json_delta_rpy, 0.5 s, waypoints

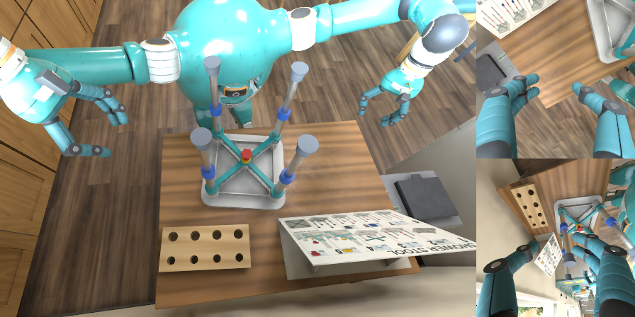R 387 -364 445, 18 36 -91, -88 48 1, 52, tips 0 -35 145, 12 34 147, -12 34 146. L 458 299 282, 10 -12 -99, -76 -65 0, 51, tips 0 34 145, 12 -33 147, -12 -33 146. Base. Camera 669 -243 787, -40 20 -89, 38 92 4

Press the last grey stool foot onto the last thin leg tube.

{"right": {"position": {"x": 0.2, "y": -2.5, "z": -0.2}, "rotation": {"roll": -0.6, "pitch": 0.5, "yaw": -0.1}, "index": {"index_x": 0.0, "index_y": 0.7, "index_z": 0.0}, "middle": {"middle_x": 0.0, "middle_y": -0.1, "middle_z": -0.1}}, "left": {"position": {"x": 0.6, "y": -0.3, "z": 0.4}, "rotation": {"roll": -0.4, "pitch": 0.8, "yaw": 0.1}, "thumb": {"thumb_x": 0.0, "thumb_y": 0.0, "thumb_z": -0.1}, "index": {"index_x": 0.0, "index_y": -0.9, "index_z": -0.4}, "middle": {"middle_x": 0.0, "middle_y": 0.2, "middle_z": 0.0}}}
